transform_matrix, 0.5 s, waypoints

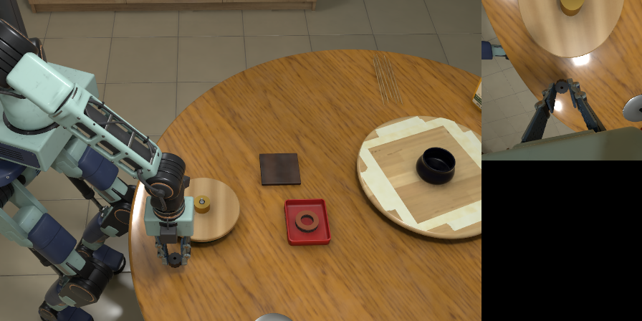R 454 -186 60, 0 -1 -100, 94 33 0, 29. Base. Camera 786 -791 1224, -19 61 -77, 95 32 2
matrix: -0.327 0.945 0.004 0.454 0.945 0.327 -0.012 -0.186 -0.013 0.000 -1.000 0.060; gripper: 0.029
base: 0.000 0.000 0.000

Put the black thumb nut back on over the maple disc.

matrix: -0.919 0.395 0.000 0.457 0.395 0.919 -0.008 -0.108 -0.003 -0.007 -1.000 0.120; gripper: 0.000
